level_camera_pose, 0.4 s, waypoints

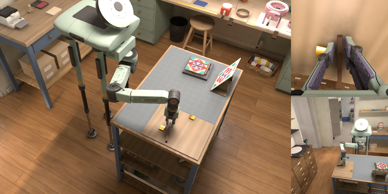R 184 1409 1023, 0 100 0, 97 0 -23, 21. Base. Camera 1455, 2 75 66, 100 -2 0
R546852506500600500597500477021 B500500500

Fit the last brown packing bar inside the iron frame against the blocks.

R546853506500600500597500477007
